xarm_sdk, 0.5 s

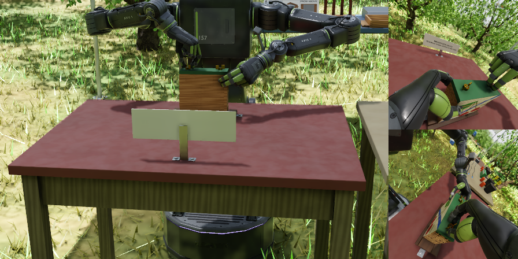R 404 -54 186, 0 0 -100, -5 100 0, 14, tips 14 32 125, 24 60 125, 6 62 126, -10 40 66, -22 39 60. L 408 77 133, -2 -88 -48, -100 1 2, 49, tips 15 -15 124, 24 -79 125, 6 -78 125, -10 -43 56, -22 -42 50. Base. Camera 2342 302 616, -93 -16 -32, -16 99 -2
right.set_servo_cartesian([403.8, -54.1, 185.6, 179.7, 0.0, -177.0])
right.set_gripper_position(128)
right.move_thumb(14.2, 31.8, 125.2)
right.move_index(23.6, 60.4, 125.0)
right.move_middle(6.2, 62.2, 126.1)
right.move_ring(-10.1, 40.4, 66.2)
right.move_little(-21.7, 38.6, 59.7)
left.set_servo_cartesian([408.1, 76.6, 133.3, 177.2, -61.3, -88.3])
left.set_gripper_position(434)
left.move_thumb(14.9, -14.9, 124.2)
left.move_index(24.0, -79.4, 125.5)
left.move_middle(6.2, -78.3, 125.3)
left.move_ring(-9.8, -42.7, 56.0)
left.move_little(-21.9, -41.9, 50.5)
base.move(0.0, 0.0, 0.0)

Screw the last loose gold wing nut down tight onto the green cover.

right.set_servo_cartesian([403.3, -54.2, 184.6, 180.0, 0.0, -197.2])
right.set_gripper_position(0)
right.move_thumb(17.4, 34.5, 125.2)
right.move_middle(5.8, 56.1, 123.9)
right.move_ring(-10.2, 40.4, 66.3)
right.move_little(-21.5, 38.6, 59.8)
left.set_servo_cartesian([407.2, 76.8, 131.8, 177.0, -61.2, -88.1])
left.set_gripper_position(305)
left.move_thumb(16.4, -49.9, 115.1)
left.move_index(21.2, -57.2, 121.3)
left.move_middle(6.1, -60.6, 120.2)
left.move_ring(-9.9, -43.0, 55.9)
left.move_little(-21.5, -42.0, 50.4)
base.move(0.2, 0.0, 0.0)
